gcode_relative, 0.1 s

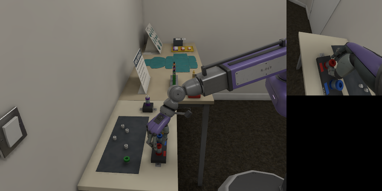R 600 334 65, 0 -1 -100, 61 79 -1, 32, tips 15 24 122, 23 71 123, 7 71 123, -8 31 78, -18 32 70. Base. Camera 423 1030 671, 28 -84 -46, -96 -29 -6

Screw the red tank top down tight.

G91 G1 X0.0 Y0.0 Z0.0 A0.3 B0.1 C11.5 S31.3
